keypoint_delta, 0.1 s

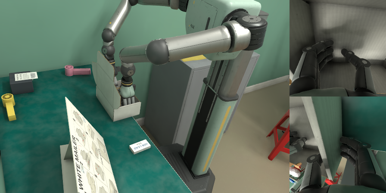R -95 791 1177, 19 94 -29, -49 35 80, 7, tips 0 -11 142, 23 14 145, 0 14 144, -23 13 145. L -15 802 1035, 1 100 -1, -51 1 86, 19, tips 0 18 144, 23 -19 146, 0 -19 146, -23 -20 146. Base. Camera 1622, 7 57 82, 99 -12 0

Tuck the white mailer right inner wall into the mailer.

R491505514513484477521485464t500515493i500489497m500490497r500490497 L500506500497500506502501499t500503501i500500501m500500500r500501500 B500500500
